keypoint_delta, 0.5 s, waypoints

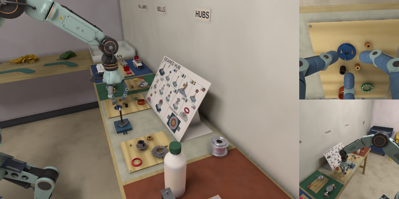R -183 433 808, 0 100 0, 22 0 98, 37, tips 0 -27 147, 23 13 146, -23 13 146. Base. Camera 490, -3 48 87, 100 6 0

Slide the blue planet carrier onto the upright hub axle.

R500514496494500497506500503t500499500i502501500m498501500
